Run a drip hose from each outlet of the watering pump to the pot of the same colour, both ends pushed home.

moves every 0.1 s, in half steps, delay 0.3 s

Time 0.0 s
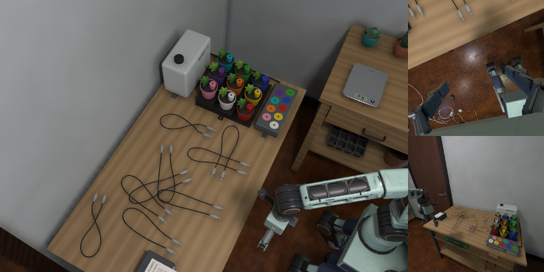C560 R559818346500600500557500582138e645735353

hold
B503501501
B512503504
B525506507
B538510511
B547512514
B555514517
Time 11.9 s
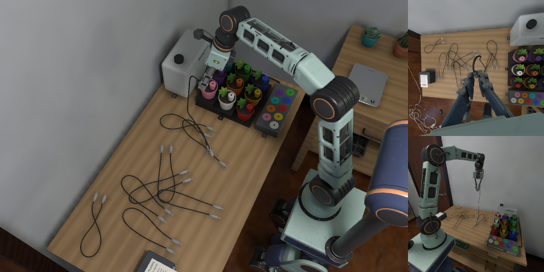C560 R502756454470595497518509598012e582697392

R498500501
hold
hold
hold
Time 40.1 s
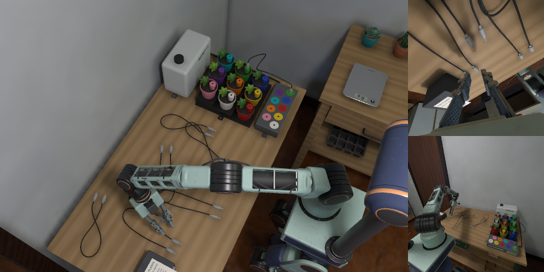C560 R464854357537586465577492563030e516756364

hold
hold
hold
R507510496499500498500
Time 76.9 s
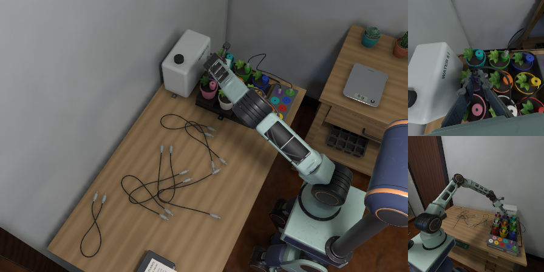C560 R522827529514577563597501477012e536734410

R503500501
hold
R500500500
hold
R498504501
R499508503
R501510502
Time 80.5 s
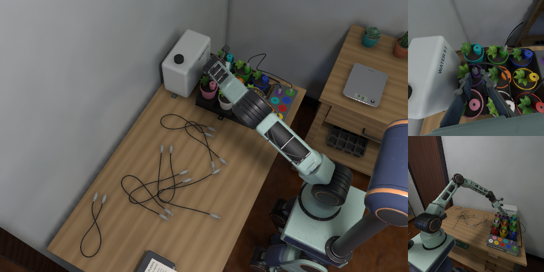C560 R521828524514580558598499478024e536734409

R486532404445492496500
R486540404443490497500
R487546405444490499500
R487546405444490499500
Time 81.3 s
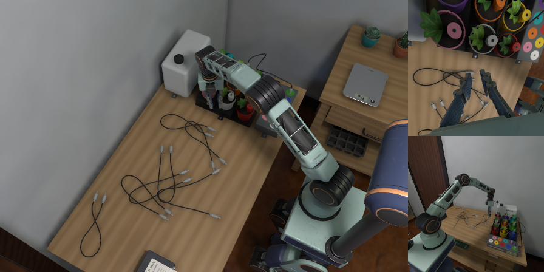C560 R514838483514598490599485498024e546732421

R487552405444492506500
R488552410448494506500
R493550421456496506500
R495548431463496506500
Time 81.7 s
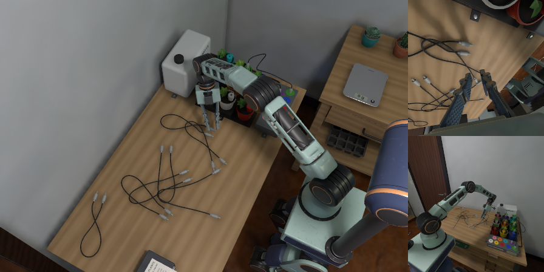C560 R511848463513587452599490510024e546745431

R499540455474498505500
R502534470485498503500
R500520486494500502500
hold
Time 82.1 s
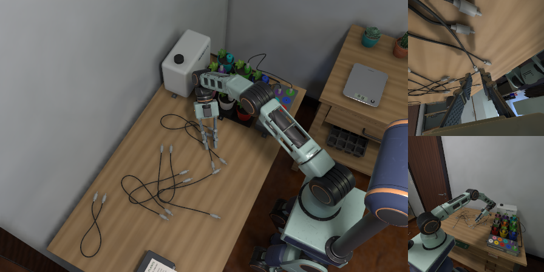C560 R509858447512569429599498515024e545761437

hold
hold
R502510489499500498500
R506520477497498499500
R505526472496498501500
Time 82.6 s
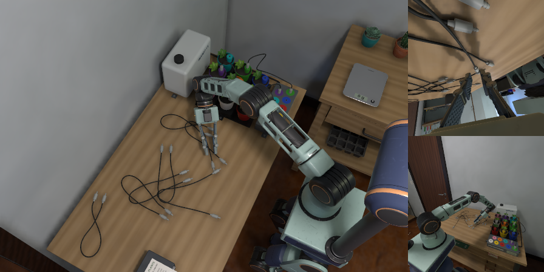C560 R509862444512566426599500516024e545766439

R505524472
R505522475497500499500
R504518478
R503516483
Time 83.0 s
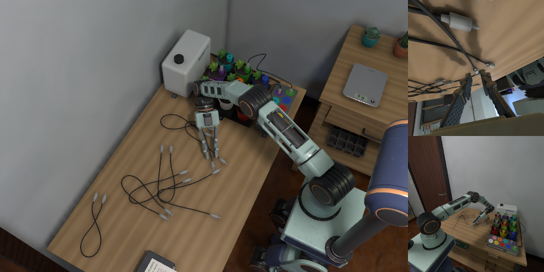C560 R510865440512565425599500517024e544767438

R501510487
R500504493
R501502497
hold
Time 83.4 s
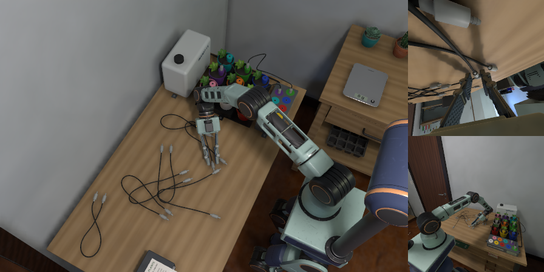C560 R511870436513563424599500516024e543767438

R502502499502500499490
R502502499502500499490
R502502499500500500476
hold
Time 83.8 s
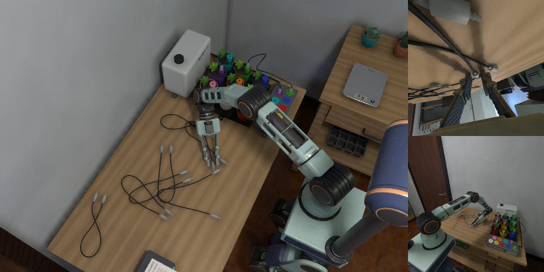C560 R511870435512564424599500516024e543767438

R500502500
hold
hold
hold
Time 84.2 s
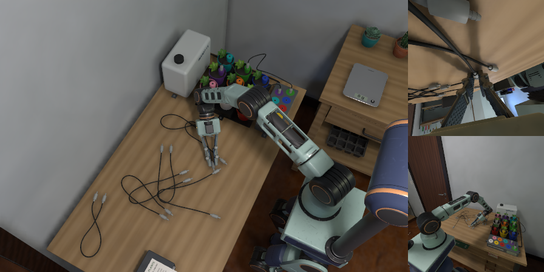C560 R511870435512564424599501516013e543766438

hold
hold
R498474504504498507500
R492444510508494516500
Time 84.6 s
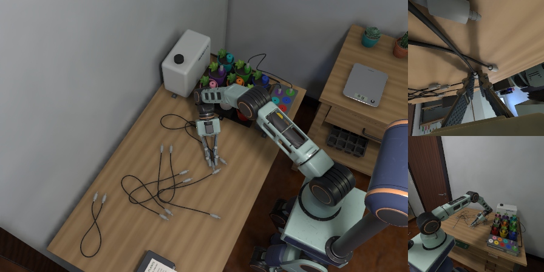C560 R511870435512564424599500516012e543766438

R482414524513490530500
R473398535518484541500
R466394542524480547500
R462394544527478547500
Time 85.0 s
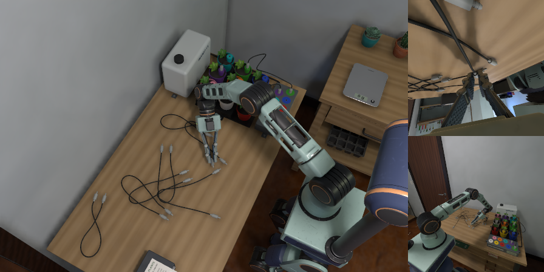C560 R510862436509568427598508519012e545759437

R462398544526476545500e541416468
R464400546527476544500
R464402543529476543500
R466400542532476541500
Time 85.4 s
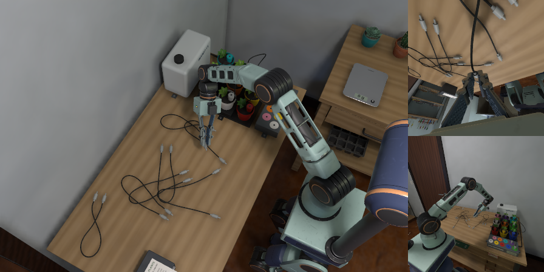C560 R503839445493581442586535538012e554736432

R469396540534476540500
R468392536535476537500
R472390533535476534500
R473386532535476534500
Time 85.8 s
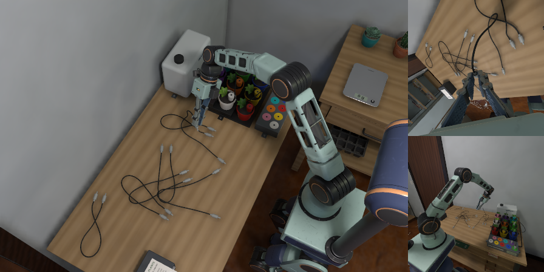C560 R495818455475588459563547562012e563721424

R477384530534478530500
R477382527535478527500
R480378523537478526500
R482380519536480524500
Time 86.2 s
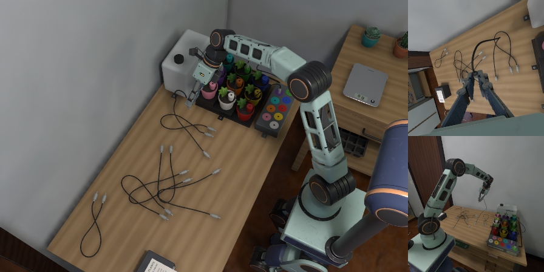C560 R489793462459588477538540583012e573709416

R481376522537482523500
R483380521536482522500
R485404517531486518500
R489432512523490513500
